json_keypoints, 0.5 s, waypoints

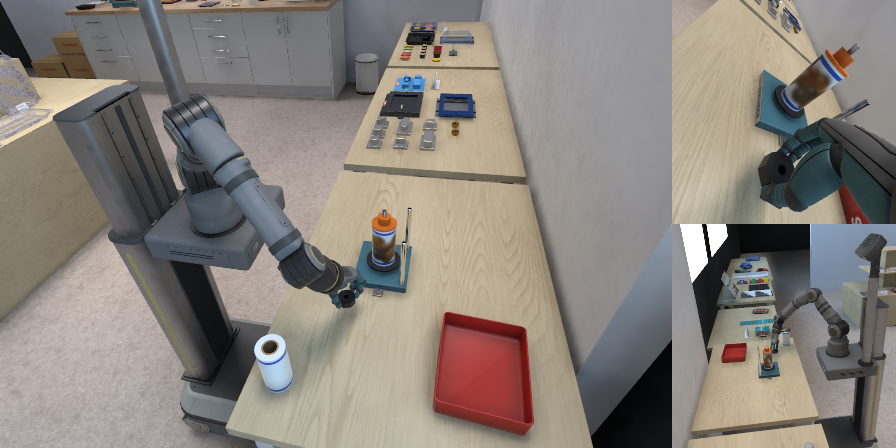R 444 -169 55, 0 0 -100, 53 85 0, 32, tips 11 17 104, 17 62 105, 3 63 105. Base. Camera 591 -702 708, -22 75 -63, 97 23 -6
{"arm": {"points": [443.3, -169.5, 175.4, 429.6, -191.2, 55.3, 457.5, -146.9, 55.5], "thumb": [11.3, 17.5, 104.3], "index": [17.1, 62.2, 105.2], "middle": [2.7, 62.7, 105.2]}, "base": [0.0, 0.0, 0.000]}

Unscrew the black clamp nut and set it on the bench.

{"arm": {"points": [442.9, -170.2, 156.3, 432.7, -185.7, 36.2, 452.9, -153.3, 36.4], "thumb": [14.1, 48.3, 93.5], "index": [16.6, 41.1, 99.1], "middle": [3.6, 49.9, 101.2]}, "base": [0.2, 0.0, 0.001]}
